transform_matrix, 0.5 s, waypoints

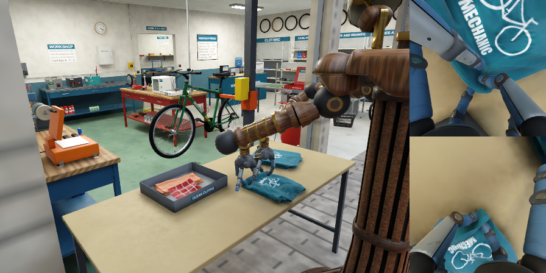R 616 -99 24, -9 0 -100, -97 -21 9, 11, tips 0 -11 180, 146 0 158, 0 20 179, -146 0 157. L 613 94 26, -9 0 -100, -94 -33 8, 12, tips 0 15 180, 146 0 158, 0 -16 180, -142 0 161. Base. Camera -369 1278 789, 72 -63 -29, -66 -75 -3
right matrix: 0.208 -0.974 -0.090 0.616 -0.978 -0.208 -0.005 -0.099 -0.014 0.089 -0.996 0.024; gripper: 0.011; thumb: 0.000 -0.011 0.180; index: 0.146 0.000 0.158; middle: 0.000 0.020 0.179; ring: -0.146 0.000 0.157
left matrix: 0.327 -0.941 -0.090 0.613 -0.945 -0.328 0.002 0.094 -0.031 0.085 -0.996 0.026; gripper: 0.012; thumb: 0.000 0.015 0.180; index: 0.146 0.000 0.158; middle: 0.000 -0.016 0.180; ring: -0.142 0.000 0.161
base: 0.000 0.000 0.000

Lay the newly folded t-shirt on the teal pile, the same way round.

right matrix: 0.207 -0.974 -0.090 0.611 -0.978 -0.207 -0.005 -0.100 -0.014 0.089 -0.996 0.023; gripper: 0.000; thumb: 0.000 0.019 0.158; index: 0.132 0.000 0.169; middle: 0.000 -0.023 0.148; ring: -0.132 0.000 0.169
left matrix: 0.327 -0.941 -0.089 0.609 -0.944 -0.329 0.003 0.092 -0.032 0.083 -0.996 0.025; gripper: 0.000; thumb: 0.000 0.016 0.179; middle: 0.000 -0.004 0.180; ring: -0.146 0.000 0.157
